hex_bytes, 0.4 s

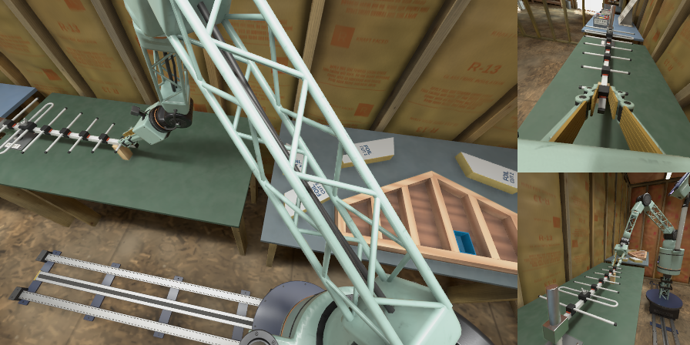R -531 662 597, -82 55 15, 18 0 98, 27. Base. Camera 800, 0 84 55, 100 0 0

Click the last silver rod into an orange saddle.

7A87FE838800800800FFF800800800
